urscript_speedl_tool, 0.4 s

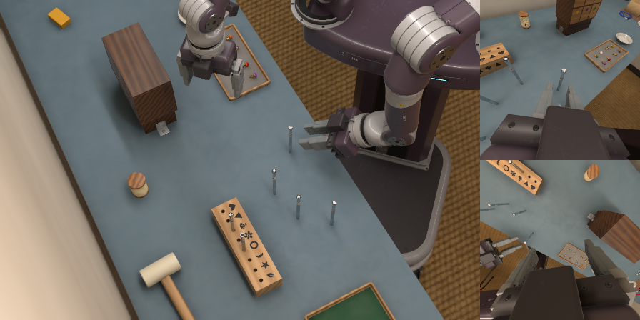R -120 1272 859, 0 100 0, -95 0 31, 94. L 73 1451 834, -77 58 25, 32 1 95, 28. Camera 1546, -5 88 47, 100 5 0

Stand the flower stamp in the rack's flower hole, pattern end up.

speedl(in_tool([0.000, 0.001, 0.000, 0.00, 0.00, 0.00]), a=5) # right
rq_move(0) # right
speedl(in_tool([-0.003, 0.004, 0.006, 0.00, 0.00, 0.00]), a=5) # left
rq_move(179) # left
